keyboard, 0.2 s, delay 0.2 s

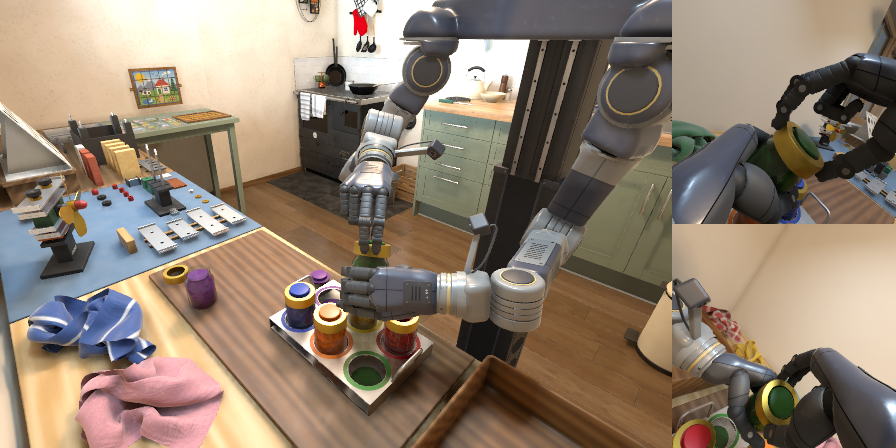R 57 286 473, -9 89 -45, -22 -46 -86, 50, tips 15 14 124, 24 78 126, 7 79 126, -10 43 56, -22 42 51. L 33 348 475, -58 39 71, 81 31 50, 16, tips 15 -29 122, 21 -65 124, 4 -57 121, -12 -64 121, -28 -85 110. Base. Camera 524, 0 47 88, 100 0 0

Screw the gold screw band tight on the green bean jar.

R> k1 e16 l7 x15 L> x15
